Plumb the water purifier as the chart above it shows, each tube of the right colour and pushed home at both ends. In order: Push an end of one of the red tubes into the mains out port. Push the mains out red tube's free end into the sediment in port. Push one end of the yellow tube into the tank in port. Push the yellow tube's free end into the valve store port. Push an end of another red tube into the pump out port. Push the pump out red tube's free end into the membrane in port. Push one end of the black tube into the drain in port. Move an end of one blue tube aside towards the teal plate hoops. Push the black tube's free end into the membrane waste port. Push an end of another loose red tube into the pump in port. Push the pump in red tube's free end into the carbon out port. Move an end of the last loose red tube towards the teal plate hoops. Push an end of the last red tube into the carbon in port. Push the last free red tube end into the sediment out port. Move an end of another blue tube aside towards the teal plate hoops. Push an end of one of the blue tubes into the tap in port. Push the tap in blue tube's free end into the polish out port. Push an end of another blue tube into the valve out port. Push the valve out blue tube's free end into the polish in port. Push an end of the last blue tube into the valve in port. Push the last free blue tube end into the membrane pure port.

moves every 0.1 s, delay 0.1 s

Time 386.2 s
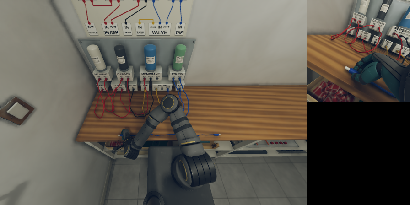C552 R449674315453586517498480598009t514530603i520551605m505552605e524598324 E500552

R503490503e509496502
R505478507499502500500
R510464517498507501500t500515494i498492497m500492496
R515457526498513501500t500512495i499494498m501494497
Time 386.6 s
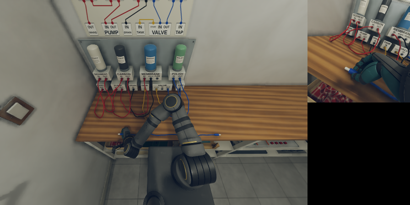C552 R450669316453587517500480598008t514530604i520550605m504551605e526596324 E500552

R518453533497517502500e531477498
R519451536497519502500e531480497
R520450538497520502500e529482496
R520450538497520502500t501514495m499493497e525483494
